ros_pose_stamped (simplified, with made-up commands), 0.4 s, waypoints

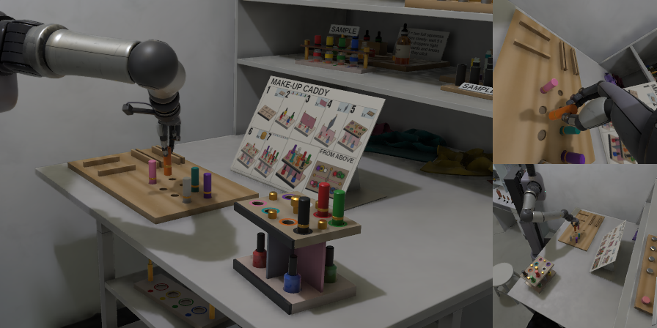R 411 -236 885, 0 0 -100, 91 41 0, 13, tips 13 26 104, 19 51 105, 5 52 105, -8 34 51. Base. Camera -838 -1145 1327, 84 46 -30, 48 -88 2
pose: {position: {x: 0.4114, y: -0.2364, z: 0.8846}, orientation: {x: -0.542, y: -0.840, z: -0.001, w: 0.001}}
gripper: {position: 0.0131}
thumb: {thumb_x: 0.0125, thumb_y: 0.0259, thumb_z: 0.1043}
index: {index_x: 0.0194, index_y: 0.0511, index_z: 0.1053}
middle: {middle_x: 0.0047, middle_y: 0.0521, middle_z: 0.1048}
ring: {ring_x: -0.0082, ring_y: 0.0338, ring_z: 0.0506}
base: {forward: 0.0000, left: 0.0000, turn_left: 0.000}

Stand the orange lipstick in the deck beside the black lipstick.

pose: {position: {x: 0.3676, y: -0.3285, z: 0.9366}, orientation: {x: -0.608, y: -0.794, z: -0.002, w: 0.001}}
gripper: {position: 0.0006}
thumb: {thumb_x: 0.0135, thumb_y: 0.0380, thumb_z: 0.1002}
index: {index_x: 0.0184, index_y: 0.0441, index_z: 0.1033}
middle: {middle_x: 0.0046, middle_y: 0.0480, middle_z: 0.1034}
ring: {ring_x: -0.0082, ring_y: 0.0348, ring_z: 0.0478}
base: {forward: 0.0000, left: -0.0001, turn_left: 0.000}
